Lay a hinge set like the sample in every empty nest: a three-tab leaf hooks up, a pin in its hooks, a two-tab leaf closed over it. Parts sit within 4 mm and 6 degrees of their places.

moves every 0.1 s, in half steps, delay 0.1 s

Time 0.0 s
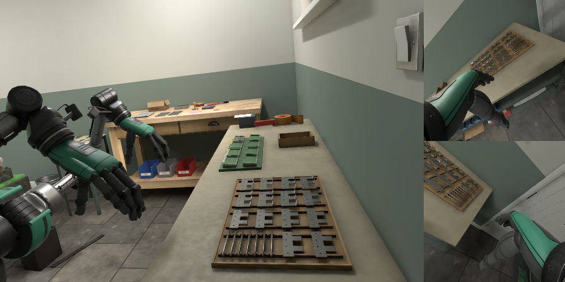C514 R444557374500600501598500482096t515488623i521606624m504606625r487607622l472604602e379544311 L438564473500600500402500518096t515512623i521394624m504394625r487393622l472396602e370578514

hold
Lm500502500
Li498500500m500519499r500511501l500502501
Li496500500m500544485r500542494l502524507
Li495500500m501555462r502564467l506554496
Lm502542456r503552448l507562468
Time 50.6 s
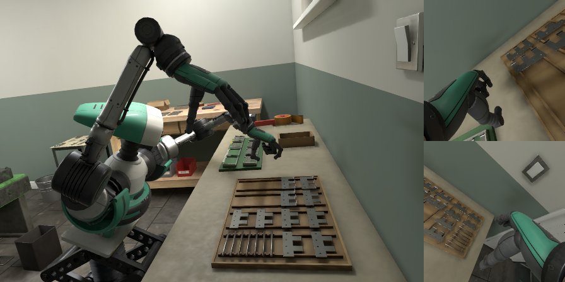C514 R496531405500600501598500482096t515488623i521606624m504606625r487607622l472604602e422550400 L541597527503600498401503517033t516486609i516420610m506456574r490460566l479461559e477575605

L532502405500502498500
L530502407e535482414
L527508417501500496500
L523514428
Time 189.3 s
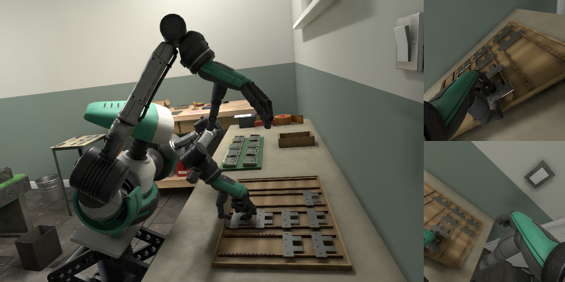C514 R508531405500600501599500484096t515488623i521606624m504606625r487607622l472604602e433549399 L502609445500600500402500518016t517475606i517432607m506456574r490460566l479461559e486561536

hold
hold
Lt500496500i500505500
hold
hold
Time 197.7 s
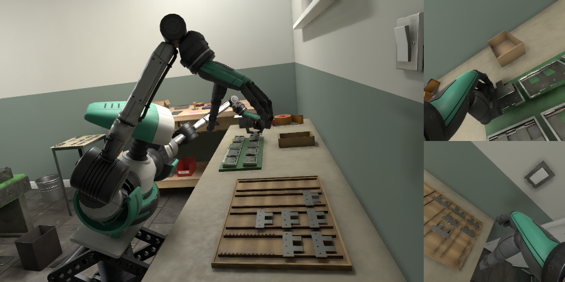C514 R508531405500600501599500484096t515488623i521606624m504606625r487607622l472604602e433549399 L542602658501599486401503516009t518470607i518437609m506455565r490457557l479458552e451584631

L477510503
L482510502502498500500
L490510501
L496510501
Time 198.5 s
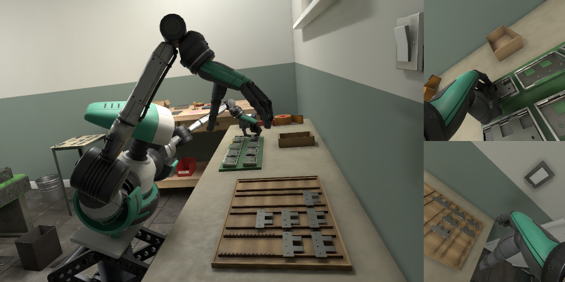C514 R508531405500600501599500484096t515488623i521606624m504606625r487607622l472604602e433549399 L538606659501599489401503514009t518470607i519437608m506455565r490457557l479458552e444586634

hold
Lt500498499i500502499
Lt500501500i500501500
Li500499500
Lt500502500i500498500
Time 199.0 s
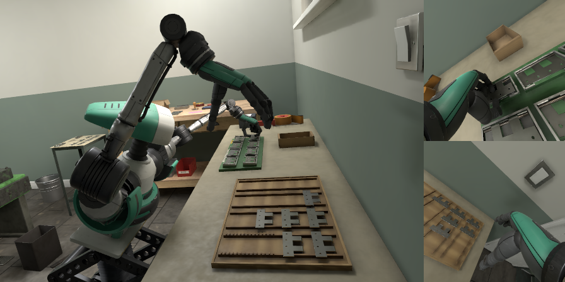C514 R508531405500600501599500484096t515488623i521606624m504606625r487607622l472604602e433549399 L538606659501599489401503514009t518470607i518437608m506455565r490457557l479458552e444586634

Lt500503500i500497500
Lt500503500i500496500
Lt499503500i499495500m500501504r500502503l500502502
Lm500501506r500503504l501502503
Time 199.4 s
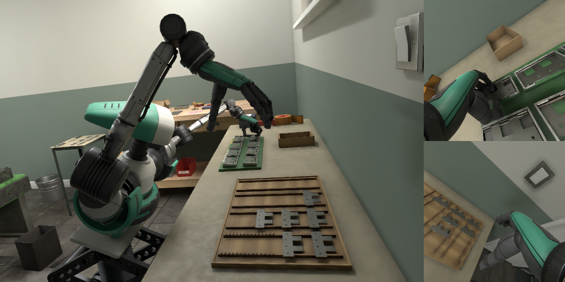C514 R508531405500600501599500484096t515488623i521606624m504606625r487607622l472604602e433549399 L538606659501599489401503514014t518473607i518434609m506455565r490457557l479458552e444586634

Li499499499m500501507r500502507l501503504
Lm500500505l500501505
L498502500m500500503l500500504
L494504501m500500502r500500502
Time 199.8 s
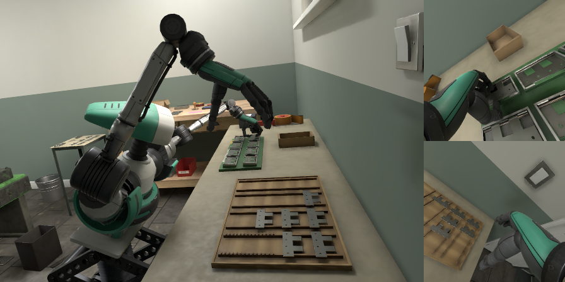C514 R508531405500600501599500484096t515488623i521606624m504606625r487607622l472604602e433549399 L538606659501599489401503514016t517475607i517431608m506456573r490460564l479461557e444586634

L490506501l500500502
L490502503
L494498501
hold
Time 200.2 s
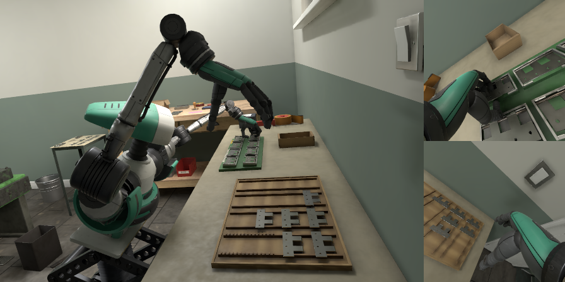C514 R508531405500600501599500484096t515488623i521606624m504606625r487607622l472604602e433549399 L537607659502599489401503514016t517475607i517432608m506456574r491460565l479461560e442587634

L498494500r500500501
L498488500
L500476498502500500500
L501466494
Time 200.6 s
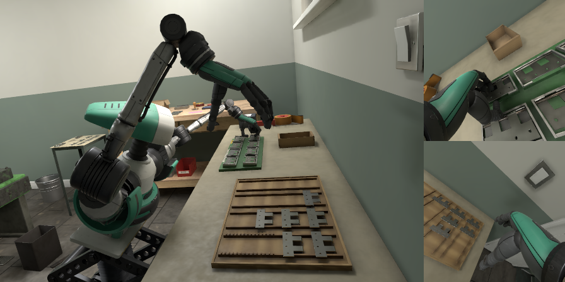C514 R508531405500600501599500484096t515488623i521606624m504606625r487607622l472604602e433549399 L536605659501599489401503514016t517475607i517432608m506456574r491460566l479461560e443587634

L497464475
L494468451
L492476424
L489486402
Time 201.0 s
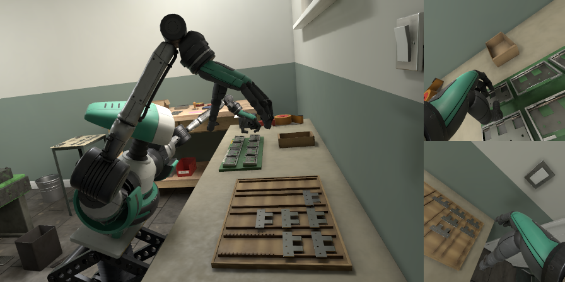C514 R508531405500600501599500484096t515488623i521606624m504606625r487607622l472604602e433549399 L536598649501599490401503514016t517475607i517432608m506456574r491460566l479461560e441586635

L486494389
L487500385
L489500386498502502500
L489500386500502502500
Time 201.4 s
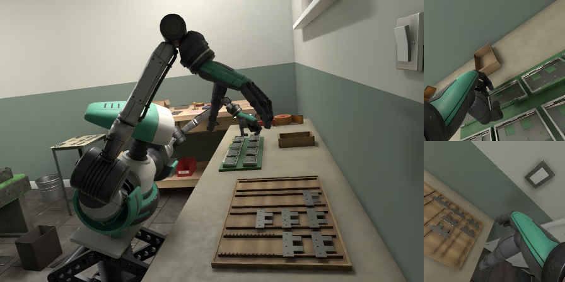C514 R508531405500600501599500484096t515488623i521606624m504606625r487607622l472604602e433549399 L534597629501600491401503514016t517475607i517432608m506456574r491460566l479461560e435588636

L489500386e504504502
L487500385e510504499
L488500388500502500500
L488500388
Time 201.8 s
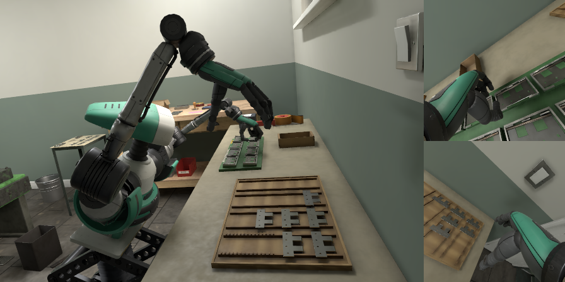C514 R508531405500600501599500484096t515488623i521606624m504606625r487607622l472604602e433549399 L532597604501600491401502514016t517475607i517432608m506456574r491460566l479461560e436588636

L489500386
L486500387
L486500387502502500500
L488500388e559482481
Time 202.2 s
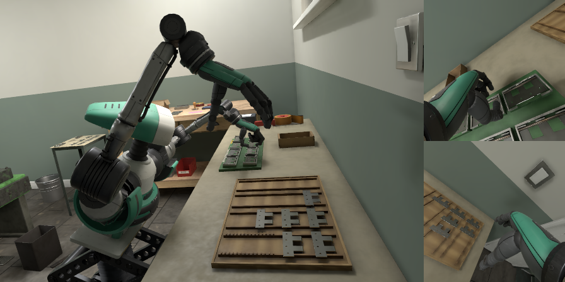C514 R508531405500600501599500484096t515488623i521606624m504606625r487607622l472604602e433549399 L530597580501600492401502515016t517475607i517432608m506456574r491460566l479461560e442586634

L488500388e566478476
L488498388500500500500e568474471
L488502388502500500500e574474461
L488500388e577472449
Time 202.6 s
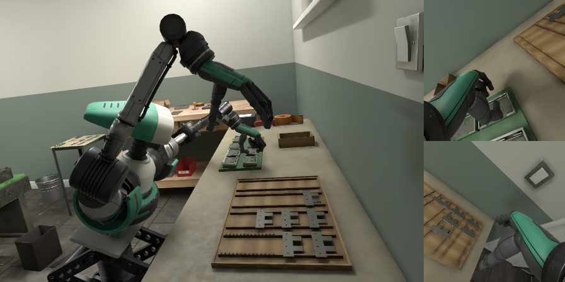C514 R508531405500600501599500484096t515488623i521606624m504606625r487607622l472604602e433549399 L528597556501600494401502515016t517475607i517432608m506456574r491460566l479461560e456582629

L488500388502502500500e576474445
L488498388e575472435
L488498388e572472427
L488500388502500500500e567470422
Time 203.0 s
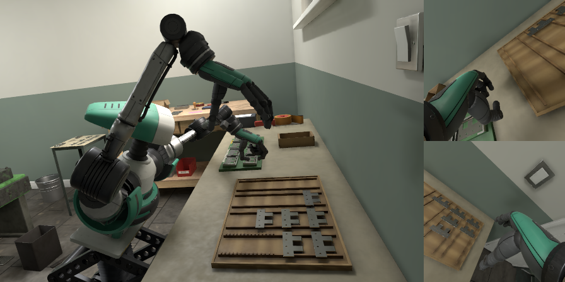C514 R508531405500600501599500484096t515488623i521606624m504606625r487607622l472604602e433549399 L526597532501600495401502516016t517475607i517432608m506456574r491460566l479461560e472576618

L488500390
L488500388
L488500388500502500500
L488500388502502500500e539478398
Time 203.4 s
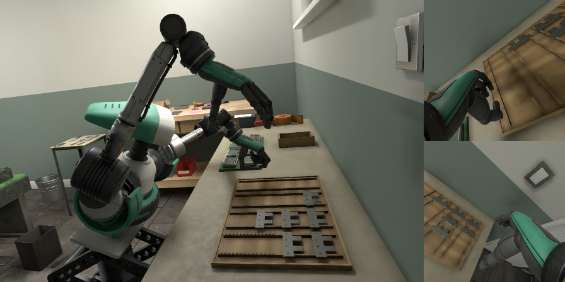C514 R508531405500600501599500484096t515488623i521606624m504606625r487607622l472604602e433549399 L524597508500600496401501516016t517475607i517432608m506456574r491460566l479461560e486570599

L488500388e530476395
L488498388e520478394
L488500388e512480393
L488498388500500498500
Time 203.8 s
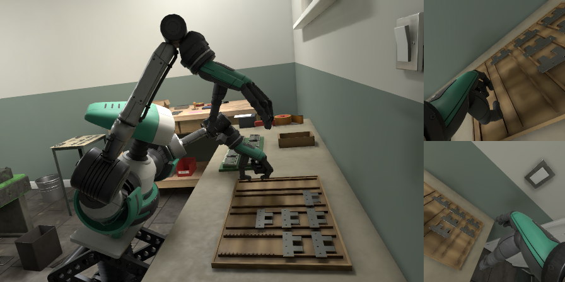C514 R508531405500600501599500484096t515488623i521606624m504606625r487607622l472604602e433549399 L522597481500600498401500516016t517475607i517432608m506456574r491460566l479461560e493564571

L488502388502502498500
L491500386
L490504394
L490510408e478500408
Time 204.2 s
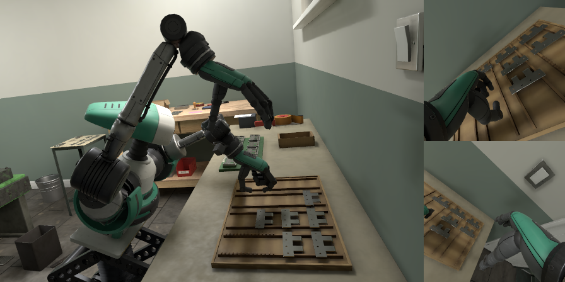C514 R508532405500600501599500484096t515488623i521606624m504606625r487607622l472604602e433549399 L520598460500600500401500517016t517475607i517432608m506456574r491460566l479461560e492564552

L494518425500500500500
L495522443
L497522461
L499518478
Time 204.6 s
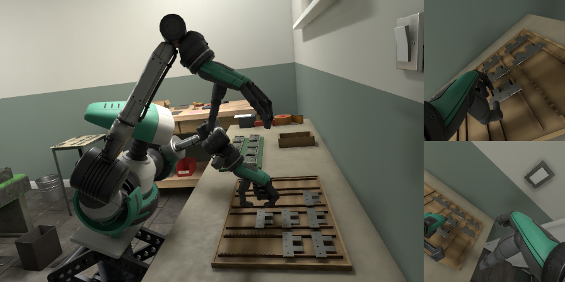C514 R508531405500600501599500484096t515488623i521606624m504606625r487607622l472604602e433549399 L519602444500600500401500517016t517475607i517432608m506456574r491460566l479461560e487566533

L499512490
L501504496
hold
hold
hold
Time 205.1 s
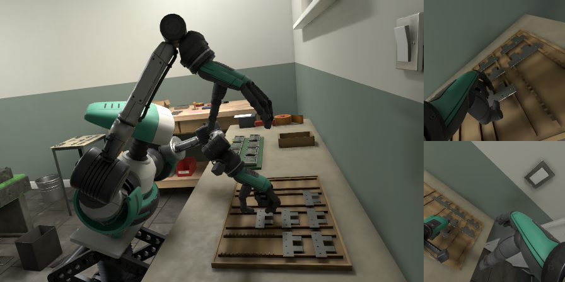C514 R508531405500600501599500484096t515488623i521606624m504606625r487607622l472604602e433549399 L519604442500600500401500517016t517475607i517432608m506456574r491460566l479461560e487567532

L500510500500502500500
L502520500
L502520500
L500516502
L498510502
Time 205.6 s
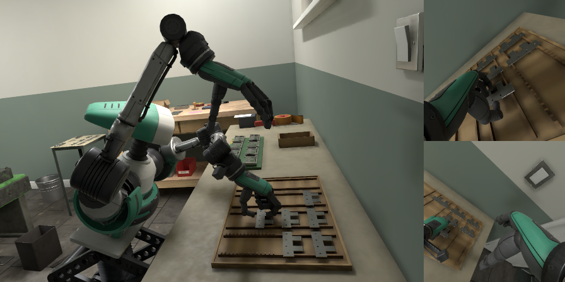C514 R508531405500600501599500484096t515488623i521606624m504606625r487607622l472604602e433549399 L519608442500600500402500518016t517475607i517432608m506456574r491460566l479461560e488569533

L500506500
L500502500
hold
hold
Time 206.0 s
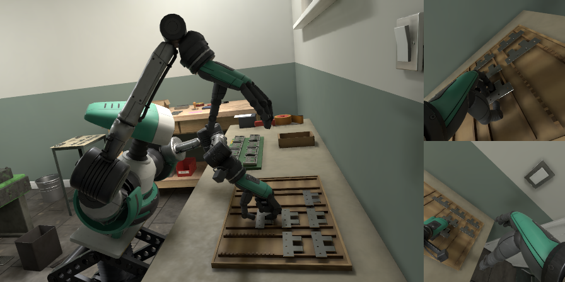C514 R508531405500600501599500484096t515488623i521606624m504606625r487607622l472604602e433549399 L519609442500600500402500518016t517475607i517432608m506456574r491460566l479461560e488569533

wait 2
Lt500497499i500503500
Lt500495499i500505500
Lt501495500
Li501505500
Li501505500
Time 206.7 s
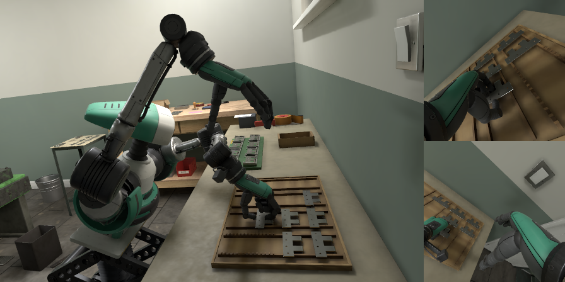C514 R508531405500600501599500484096t515488623i521606624m504606625r487607622l472604602e433549399 L519609442500600500402500518010t517471606i518435608m506456574r491460566l479461560e488569533

Lt499502499i500501499
Lt499499498i500503498m500500498r500500498l500499498
Lt500498498i500502498m500500497r500500497l501500497
Lt501496499i501503499m500500497l501500497
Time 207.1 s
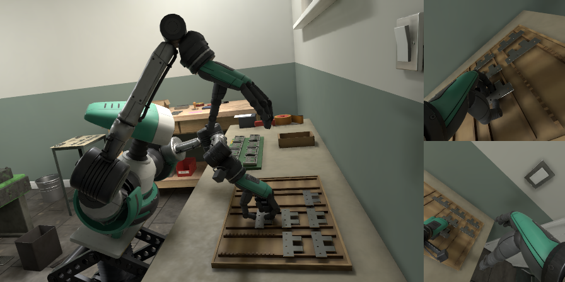C514 R508531405500600501599500484096t515488623i521606624m504606625r487607622l472604602e433549399 L519609442500600500402500518010t517471606i518438607m506456573r491460565l478461559e488569533

L500494500m500500497r500500497l501499497
L500486500i500504499m500500497r500500497l500500497
L500472502i500504499m500500497l500500498
L499460508m500500497r500500497l500500498e495478507
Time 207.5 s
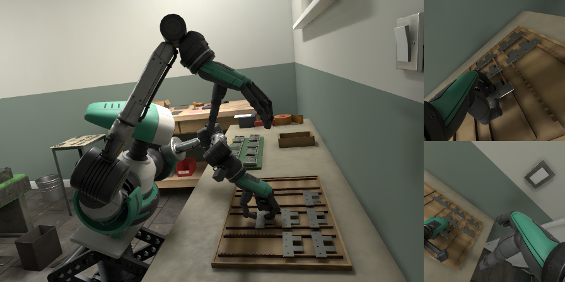C514 R508532405500600501599500484096t515488623i521606624m504606625r487607622l472604602e433549399 L519607442500600500402500518008t518470606i518437608m506456569r491460561l479460555e488568532

L502456529e503474525
L505458553m500500497r499499498l500499498e514478548
L510470580e524484578
L511482600
